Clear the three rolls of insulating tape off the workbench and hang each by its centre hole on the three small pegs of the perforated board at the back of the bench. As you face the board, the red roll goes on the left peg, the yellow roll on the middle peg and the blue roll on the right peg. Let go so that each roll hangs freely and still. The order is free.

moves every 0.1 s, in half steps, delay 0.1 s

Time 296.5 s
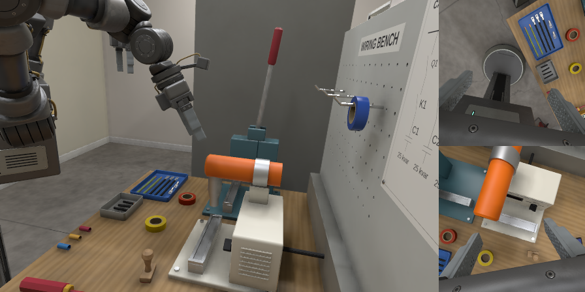C517 R486544404544590501530487405090e421476352 L413513505500600500558500419110e340452518

R422586553494470529500e546518514
R428592553492472527500
R437596548492472527500
R441600547492472527500
R448604542494472527500
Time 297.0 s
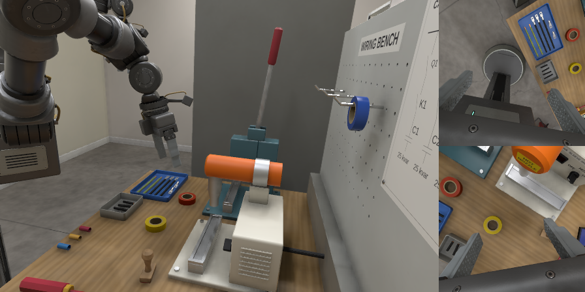C517 R469566416522598503555490417090e432478358 L413513505500600500558500419110e340452518

R458606536495474525500
R465610532496476522500
R472612527494480517500
R479608520497486514500
R487600514498492508500
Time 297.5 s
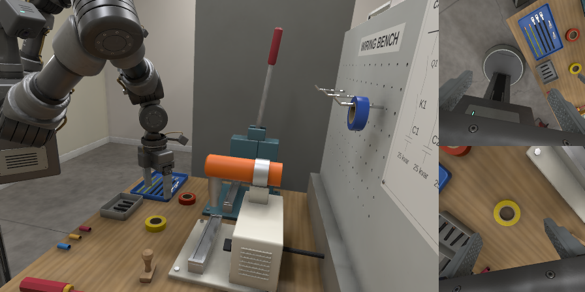C517 R459594424503600500571498430090e452485373 L413513505500600500558500419110e340452518

R493580507501496504500
R496552501
R498526500
hold
hold
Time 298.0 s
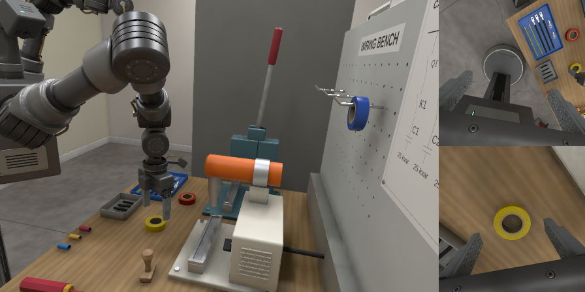C517 R458609426500600500573500432090e463496381 L413513505500600500558500419110e340452518

hold
hold
R500512500
R500524500
R500538500
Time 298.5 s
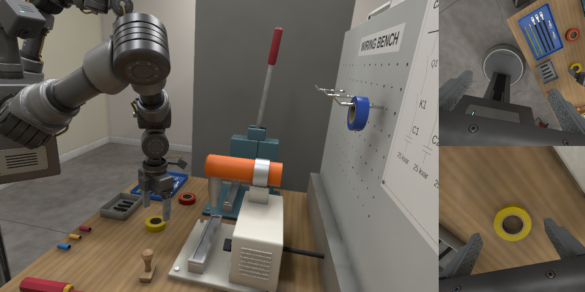C517 R458610426500600500573500432090e463496382 L413513505500600500558500419110e340452518

R500544500
R500542500
R500532500
R500518500
R498506500
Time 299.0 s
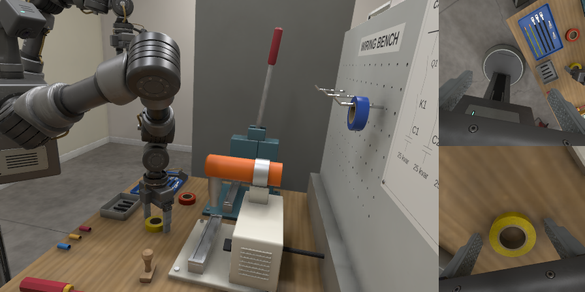C517 R458619426500600500573500432090e468504385 L413513506500600500558500419110e340452518

hold
hold
hold
R500500500498500500460
R500500500498500500460
R500498500500500500460
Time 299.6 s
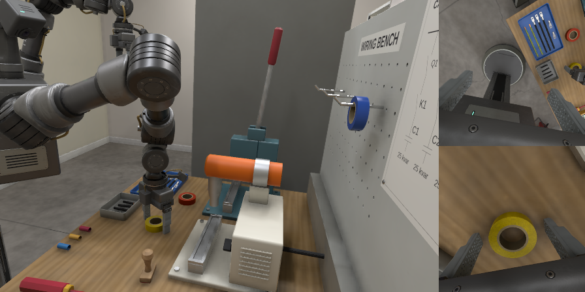C517 R458620426500600500573500432090e468504386 L413513505500600500558500419110e340452518

R500498500500500500460
R498500500500500500460
R498500500500500500490
R500490500500500500490
R502476500500500500490
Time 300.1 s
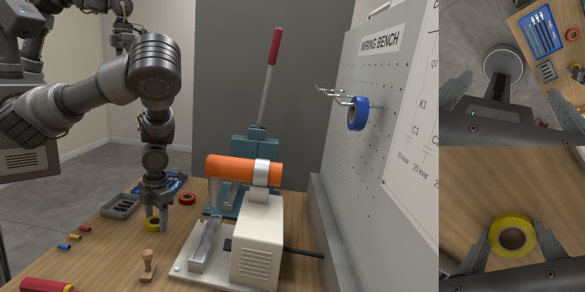C517 R458620426500600500573500432061e468504386 L413513505500600500558500419110e340452518

R502450500
R500422500e462448468
R502400500
R508390502
R514386501
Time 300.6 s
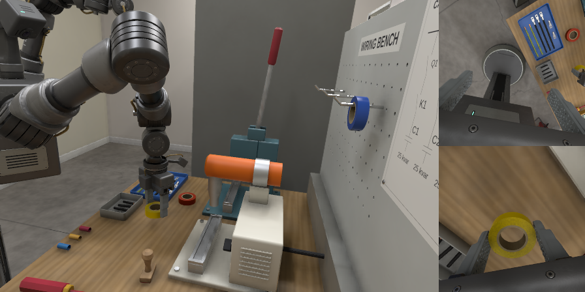C517 R459605426500600500573500432061e461494380 L413513506500600500558500419110e340452518

R520386502
R528386502
R533390501
R539392500497500493500e458466487
R547392501497500485500e464470495
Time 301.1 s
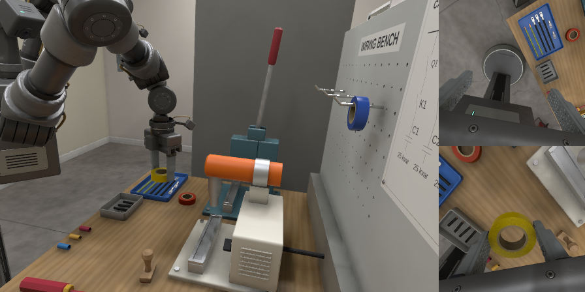C517 R464577426500600500573500432061e445479372 L413513506500600500558500419110e340452518

R551398500495500476500e463464509
R551412500492500468500
R551424500490500461500
R551432498490500459500
R551436498490500461500
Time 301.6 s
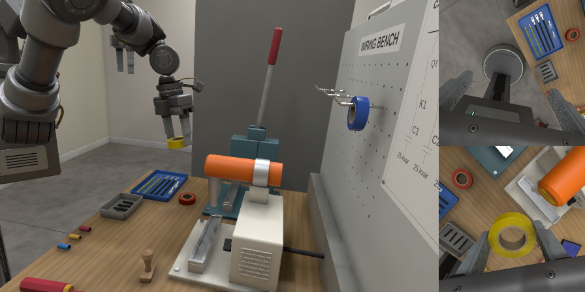C517 R476553426522597495571481432061e435469374 L413513505500600500558500419110e340452518

R554438497492500462500e484484517
R558440498492500462500e497494514
R560444496492500460500e499494516
R564446497490500459500
R564450497490500459500
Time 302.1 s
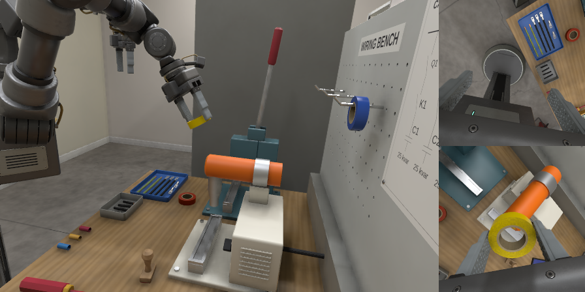C517 R491537425553584488560453435061e431465379 L413513505500600500558500419110e340452518

R566452495490500461500
R569454494490500459500e511500517
R571458492492500460500e520508514
R573462493492500460500e525510515
R575464491492500462500e527512518
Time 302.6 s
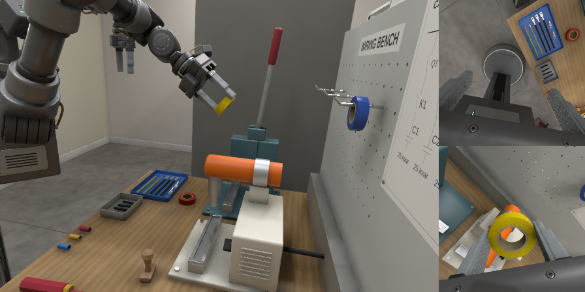C517 R507525424578560482539430440061e432464384 L413513506500600500558500419110e340452518

R573466491490500461500e531514519
R573470491490500459500e533516519
R576474489490500459500
R582478488492498460500
R586480487492498462500e554544505
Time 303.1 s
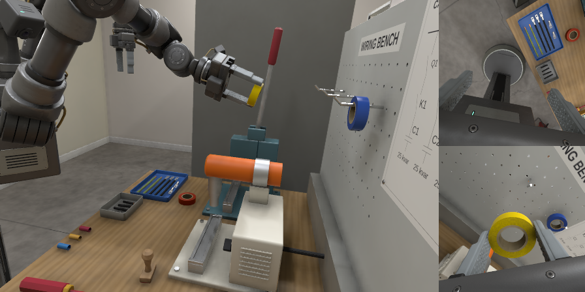C517 R527517421593528478513417446061e440467389 L413513506500600500558500419110e340452518

R591484484493500464500e562560488
R598488481494500470500e566576467
R588494481496500481500e554576454
R563496482498500489500e533556458
R535498489
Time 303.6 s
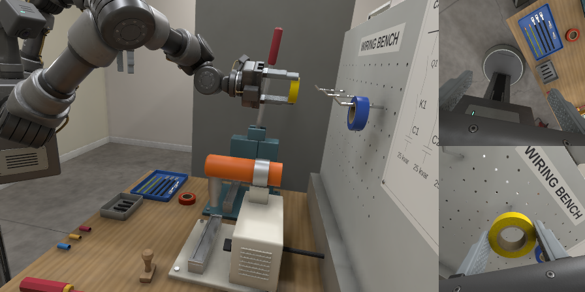C517 R549513418597502477490413451061e454482385 L414513506500600500558500419110e340452518

R513496497
hold
hold
hold
R502502498
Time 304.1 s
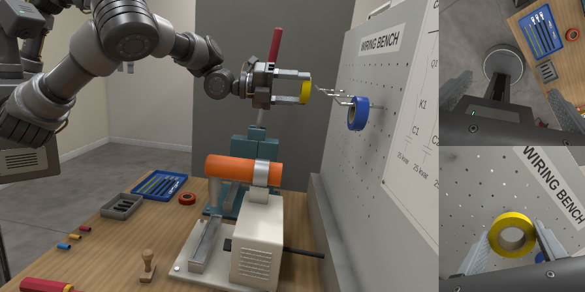C517 R554512416597499478488413451061e456486382 L413513506500600500558500419110e340452518

hold
R506500499
R517502497
R532502494
R543504490
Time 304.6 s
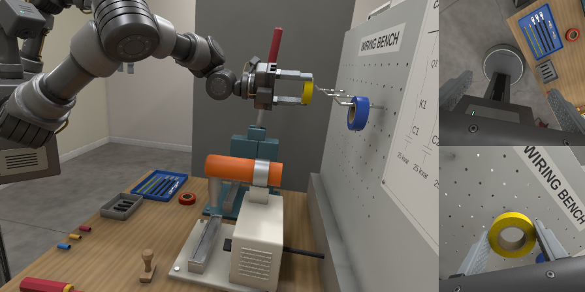C517 R556513416597500478488413451061e456486382 L413513506500600500558500419110e340452518

R547502489
R547500489500498500500
R545498489
R543500490
R538502492
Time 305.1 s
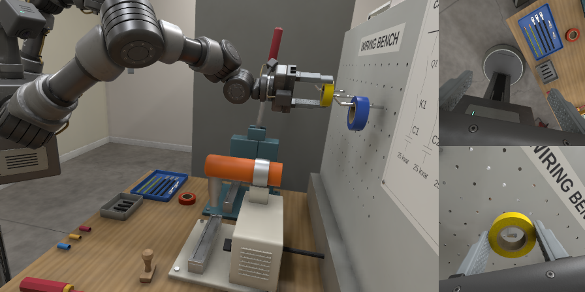C517 R567513413598500478489413451061e459489384 L413513505500600500558500419110e340452518

R534508493
R523514497
R513518498
R504518499
R500516498
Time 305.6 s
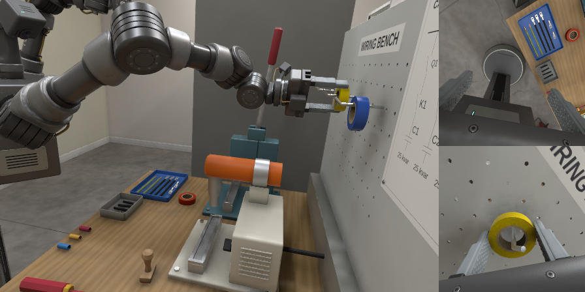C517 R575516412598500478489413451061e461492386 L413513506500600500558500419110e340452518

R498510500
hold
hold
R500502500500500500529
hold
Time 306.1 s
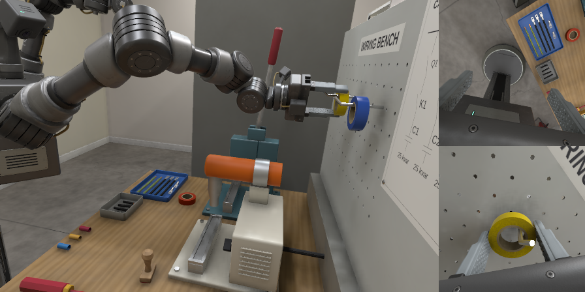C517 R575518412598500478489413451061e462493386 L413513506500600500558500419110e340452518

hold
hold
hold
hold
hold
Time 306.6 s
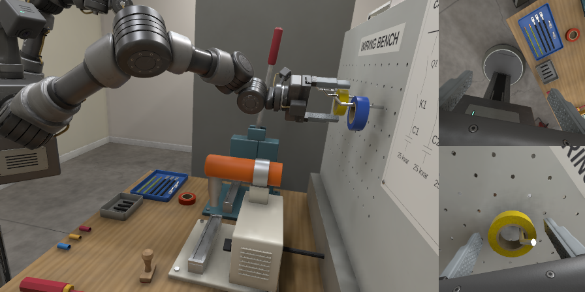C517 R575519412598500478489413451090e462493386 L413513506500600500558500419110e340452518

hold
hold
hold
R483498505
R461498510
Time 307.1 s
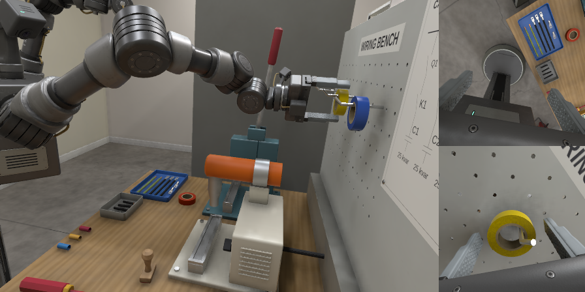C517 R575519412598500478489413451090e462493386 L413513506500600500558500419110e340452518

R431500518500500502500
R407502524500498502500e482482480
R394506531494492507500
R388510536491486513500
R397516536488480518500
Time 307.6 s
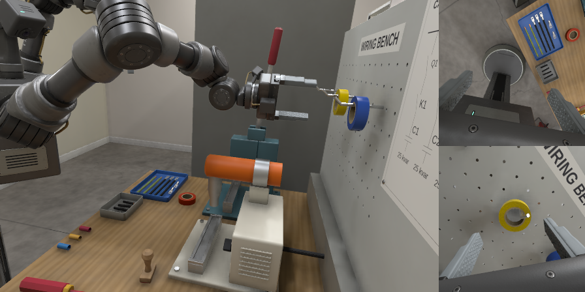C517 R555520417598503482494412453090e458489380 L413513506500600500558500419110e340452518

R407520534485474523500
R420520533485472525500
R428520530484472527500
R434522531484470527500
R436526534483470525500
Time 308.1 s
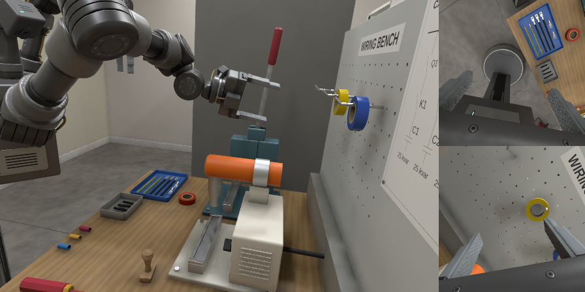C517 R533524425598521502521408466090e450486369 L413513505500600500558500419110e340452518

R438528534483470525500
R438530534485470525500
R440530533485472525500
R440532533485472525500
R444534535485470525500
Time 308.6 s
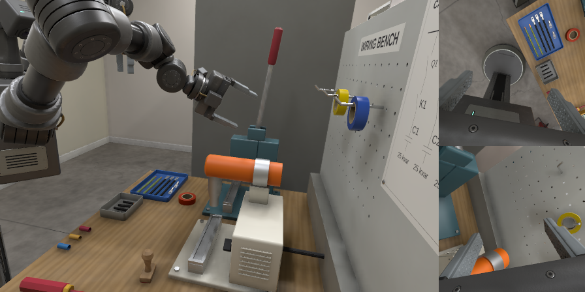C517 R518532433587543522547412488090e445487361 L413513505500600500558500419110e340452518

R444536535485470525500
R446540536484470527500
R448540534484472527500
R450542535483472525500
R452546535483470525500
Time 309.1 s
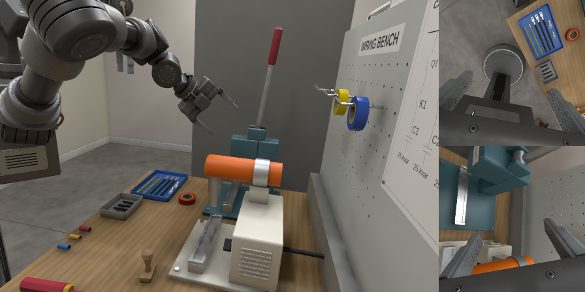C517 R504542442568565534565425514090e443487359 L413513505500600500558500419110e340452518

R454548535485470525500
R454550533485472525500e520504521
R457550532485472525500
R459554532485470525500
R463554533485470525500
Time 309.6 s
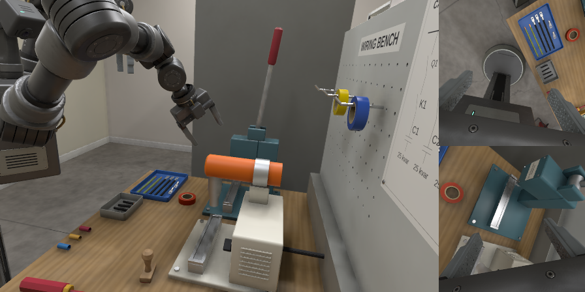C517 R493554451542583537572444541090e447486365 L413513505500600500558500419110e340452518

R465556532485472525500
R465560530485472525500
R468560528485472525500
R470562527485470525500
R472564525485470525500
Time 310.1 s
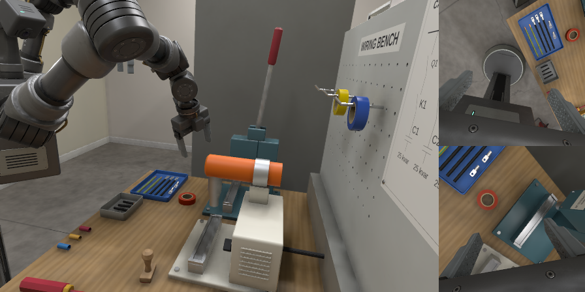C517 R484569458514594532569467565090e454486377 L413513506500600500558500419110e340452518

R477568524485472525500
R479572522483472525500
R479580522485472525500
R479592520485472523500
R484600517488478518500
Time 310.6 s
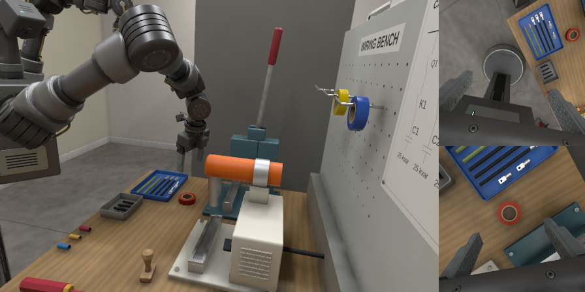C517 R478587464486597518554492584090e463491395 L413513506500600500558500419110e340452518

R489598512491486513500
R493580507496492507500
R495556503
R498528500
hold
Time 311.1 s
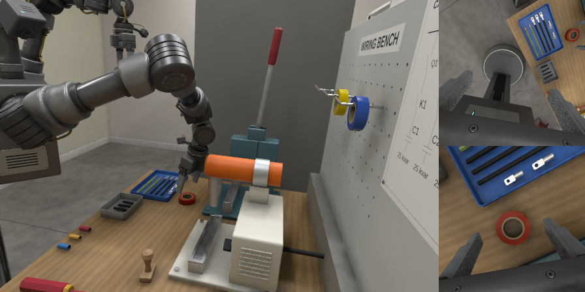C517 R476607466476597511546501589090e471502409 L413513506500600500558500419110e340452518

hold
hold
hold
R500512500
R498524500
R498538498e512528500
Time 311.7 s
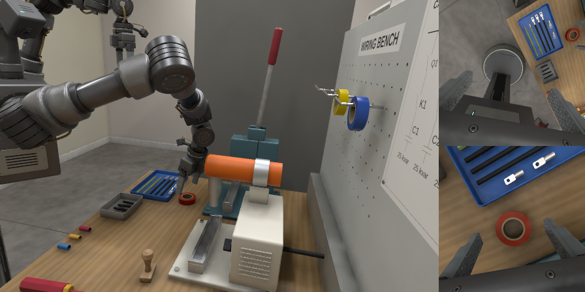C517 R476608466477597512546500589090e471503409 L413513506500600500558500419110e340452518

R498544498
R500542498
R500532500
R500518500
hold
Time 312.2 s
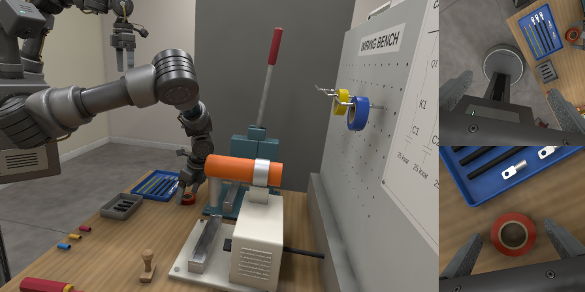C517 R476618466477597512546501589090e474510411 L413513506500600500558500419110e340452518

hold
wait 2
R500500500500500500460
R498500500500500500460
R498498500500500500460
R500498500500500500460
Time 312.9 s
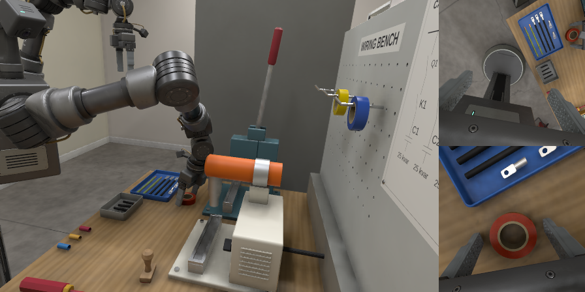C517 R476619466477597512546500589080e474510411 L413513506500600500558500419110e340452518

R500500500500500500460
R500500500500500500460
R500500500500500500490
R500500500500500500490
R500492500500500500490
R500474502
R500448502500502498500
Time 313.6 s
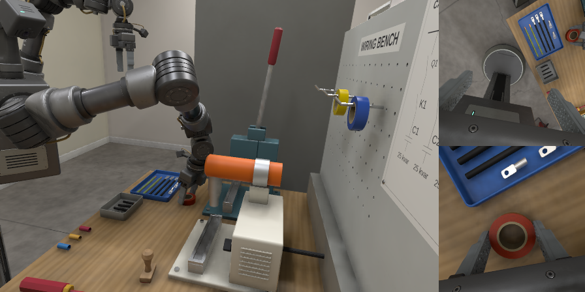C517 R476618466477597512546500589061e474510411 L413513506500600500558500419110e340452518

R502418500503504495500
R504398499504508489500
R508386500508512481500
R512390500512516474500
R516398501514520470500
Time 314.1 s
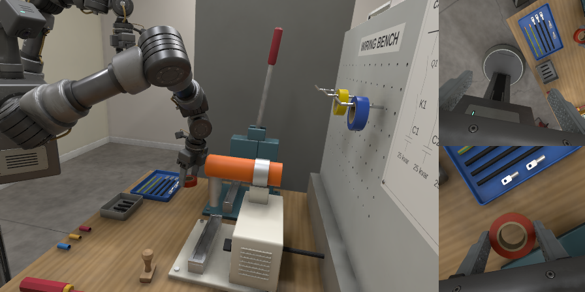C517 R477598466485598516551494586061e468497403 L413513506500600500558500419110e340452518

R518410500515522468500
R522414501515522468500e463462450
R526416501515522468500e466466458
R529416500515522468500e464466466
R533418499515520468500e462466474
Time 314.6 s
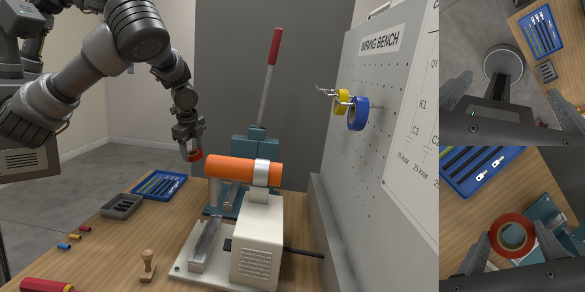C517 R482575466516595529560468573061e458485390 L413513506500600500558500419110e340452518

R535418499513520468500e466470479
R539420500513522468500
R543422499515522466500e482484488
R547424498515522466500e490494488
R552428496515522468500
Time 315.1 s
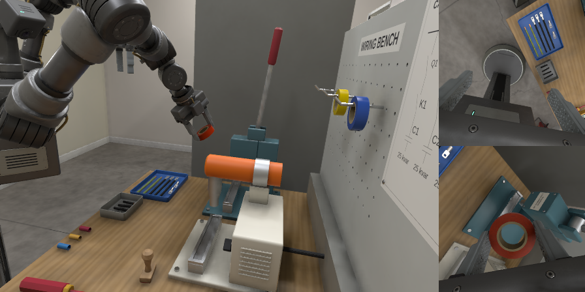C517 R491554466547582534560443556061e450478384 L413513506500600500558500419110e340452518

R556430495515522468500
R558430496515522466500e499496506
R560434496515522466500e511506508
R564440495513522468500
R569444494513520468500e510504518
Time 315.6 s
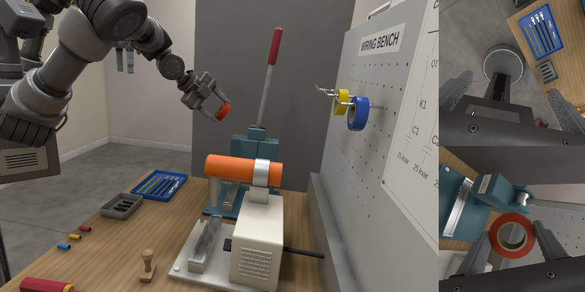C517 R505536465573560532549421536061e450477384 L413513506500600500558500419110e340452518

R571448492515520468500e521516519
R573450491515522466500e524518521
R576454489515522466500
R578458489515522466500
R580460490515522466500e530526531
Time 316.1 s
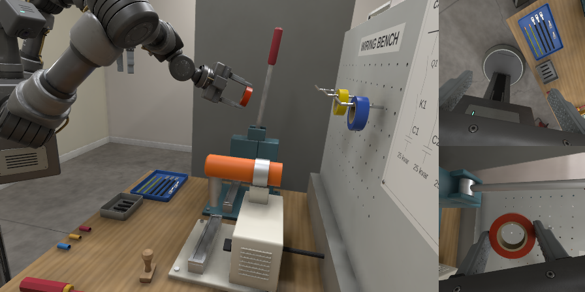C517 R524523462591534522530406518061e454480389 L413513505500600500558500419110e340452518

R586466489515522468500e540544525
R597470483515520468500e548560516
R606476479512518472500e541556508
R607482475508514479500
R590488480505508487500
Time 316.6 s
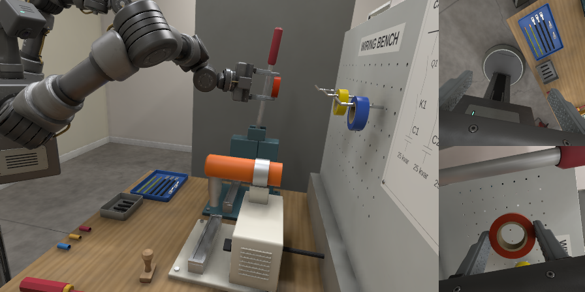C517 R547515459600506507506400503061e463490395 L413513506500600500558500419110e340452518

R566492485504502493500
R536494493
R515498497
hold
hold
